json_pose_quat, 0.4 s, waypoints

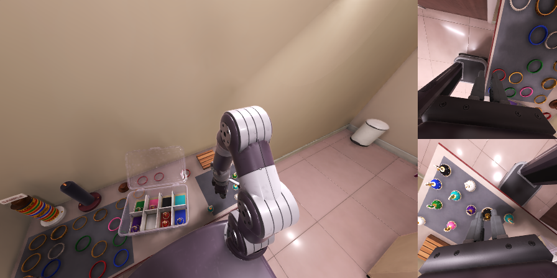R 257 -239 943, -8 -10 -99, -73 68 -1, 19. L 181 398 990, -1 -1 -100, 100 0 -1, 16. Base. Camera 14 -36 1615, 64 -32 -70, -44 -90 0
{"right": {"position": [0.257, -0.239, 0.943], "rotation": [0.059, 0.398, -0.915, 0.030], "gripper": 0.019}, "left": {"position": [0.181, 0.398, 0.990], "rotation": [0.001, 0.706, 0.708, -0.005], "gripper": 0.016}, "base": [0.000, 0.000, 0.000]}

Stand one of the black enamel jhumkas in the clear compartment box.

{"right": {"position": [0.285, -0.161, 0.977], "rotation": [0.034, 0.636, -0.770, 0.024], "gripper": 0.000}, "left": {"position": [0.181, 0.399, 0.990], "rotation": [0.002, 0.706, 0.708, -0.005]}}
